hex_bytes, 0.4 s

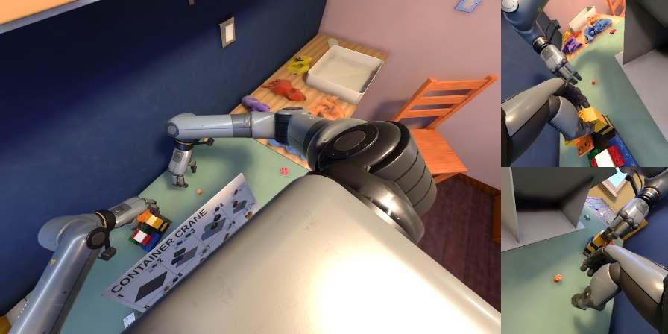R -248 645 334, -1 100 0, -44 0 -90, 50, tips 17 13 124, 27 80 125, 6 80 125, -13 40 66. L -342 614 161, 0 100 0, -48 0 -88, 25, tips 16 -25 123, 25 -67 124, 6 -66 125, -14 -43 56. Base. Camera 738, 0 86 51, 100 0 0

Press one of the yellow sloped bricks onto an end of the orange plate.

8008008008008008007AF8008008008008008008008008008008008007F980088C7FD7F87FDE3B800800800800800800800800800800800800800800800
